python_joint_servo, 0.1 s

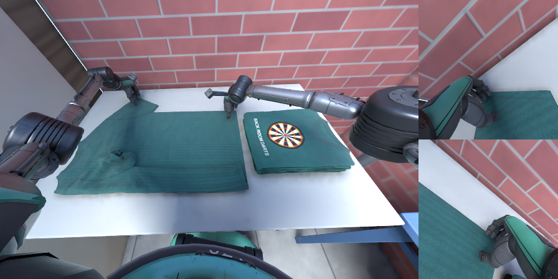R joints 91 11 -104 65 -122 50 -121, 646 26 819, 0 0 -100, 98 20 0, 38, tips 15 20 124, 21 73 125, 4 74 125, -13 74 122, -28 76 109. L joints 64 40 -30 38 49 -52 -5, 676 514 820, 1 0 -100, -98 -21 -1, 38, tips 15 -20 124, 21 -73 125, 4 -73 125, -13 -73 122, -28 -76 109. Torso joints 231. Base. Head 10 45. Camera 139 14 1273, 59 12 -80, 17 -98 -2
right.servo_j([1.591, 0.196, -1.807, 1.134, -2.137, 0.866, -2.109])
right.gripper.move(0.038)
right.move_thumb(0.015, 0.020, 0.124)
right.move_index(0.021, 0.073, 0.125)
right.move_middle(0.004, 0.074, 0.125)
right.move_ring(-0.013, 0.074, 0.122)
right.move_little(-0.028, 0.076, 0.109)
left.servo_j([1.120, 0.692, -0.524, 0.655, 0.855, -0.906, -0.079])
left.gripper.move(0.038)
left.move_thumb(0.015, -0.020, 0.124)
left.move_index(0.021, -0.073, 0.125)
left.move_middle(0.004, -0.073, 0.125)
left.move_ring(-0.013, -0.073, 0.122)
left.move_little(-0.028, -0.076, 0.109)
torso.move(0.231)
base.move(0.000, 0.000, 0.000)
head.move(0.175, 0.784)

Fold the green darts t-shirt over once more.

right.servo_j([1.585, 0.191, -1.809, 1.127, -2.141, 0.860, -2.107])
right.move_thumb(0.015, 0.021, 0.124)
right.move_little(-0.027, 0.076, 0.109)
left.servo_j([1.117, 0.688, -0.524, 0.649, 0.854, -0.899, -0.082])
left.move_thumb(0.015, -0.021, 0.124)
left.move_index(0.021, -0.072, 0.125)
left.move_ring(-0.013, -0.074, 0.122)
left.move_little(-0.028, -0.075, 0.109)
